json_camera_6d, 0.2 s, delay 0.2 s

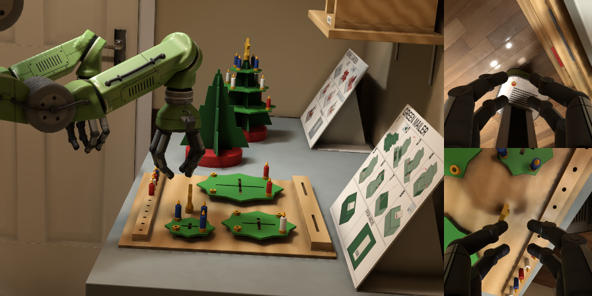R -99 47 1613, -5 97 26, -92 6 -38, 24, tips 18 -20 147, 18 20 147, -18 20 146, -18 -20 146. L -351 -8 1922, -7 96 26, 79 21 -58, 26, tips 18 21 146, 18 -21 147, -18 -21 147, -18 21 147. Base. Camera 578, 6 -96 -26
{"right": {"position": [-0.099, 0.047, 1.613], "rotation": [0.384, 0.255, -0.887, -0.922, 0.058, -0.382], "gripper": 0.024, "thumb": [0.018, -0.020, 0.147], "index": [0.018, 0.020, 0.147], "middle": [-0.018, 0.020, 0.146], "ring": [-0.018, -0.020, 0.146]}, "left": {"position": [-0.351, -0.008, 1.922], "rotation": [0.611, -0.171, 0.773, 0.789, 0.212, -0.577], "gripper": 0.026, "thumb": [0.018, 0.021, 0.146], "index": [0.018, -0.021, 0.147], "middle": [-0.018, -0.021, 0.147], "ring": [-0.018, 0.021, 0.147]}, "base": [0.000, 0.000, 0.000]}

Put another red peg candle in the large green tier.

{"right": {"position": [-0.148, 0.051, 1.654], "rotation": [0.463, 0.258, -0.848, -0.885, 0.075, -0.460], "gripper": 0.024, "thumb": [0.018, -0.020, 0.147], "index": [0.018, 0.020, 0.147], "middle": [-0.018, 0.020, 0.146], "ring": [-0.018, -0.020, 0.146]}, "left": {"position": [-0.351, -0.008, 1.922], "rotation": [0.611, -0.171, 0.773, 0.789, 0.211, -0.577], "gripper": 0.026, "thumb": [0.018, 0.021, 0.146], "index": [0.018, -0.021, 0.147], "middle": [-0.018, -0.021, 0.147], "ring": [-0.018, 0.021, 0.147]}, "base": [0.000, 0.000, 0.000]}
